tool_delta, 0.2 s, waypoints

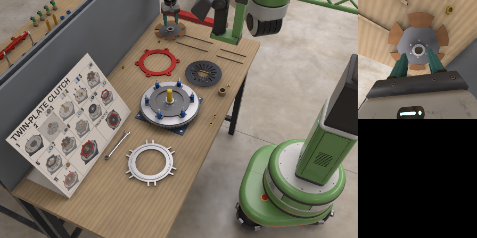R -43 1191 1629, 0 100 -1, -96 0 -28, 52. Base. Camera 1250, 0 79 62, 100 0 0

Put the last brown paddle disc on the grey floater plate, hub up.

R498501506500499500500 B500500500
